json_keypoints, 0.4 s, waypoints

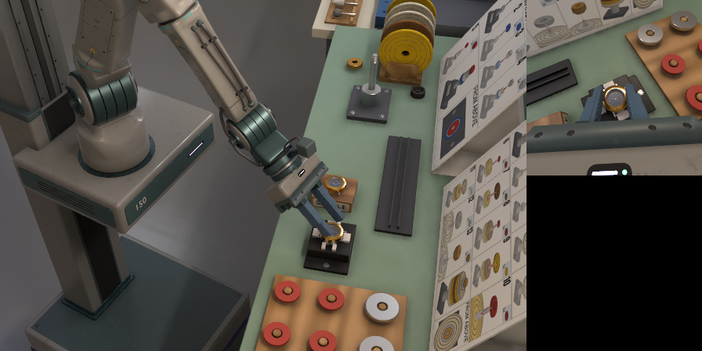R 579 -12 946, 75 -4 -66, -6 -100 -1, 32. Camera 904 -754 1823, -39 62 -69, 86 51 -2
{"arm": {"points": [489.5, -7.5, 1026.2, 580.5, 13.8, 946.6, 577.6, -37.9, 946.3]}}

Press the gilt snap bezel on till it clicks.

{"arm": {"points": [489.6, -7.4, 1022.6, 580.6, 13.8, 943.0, 577.7, -37.8, 942.7]}}
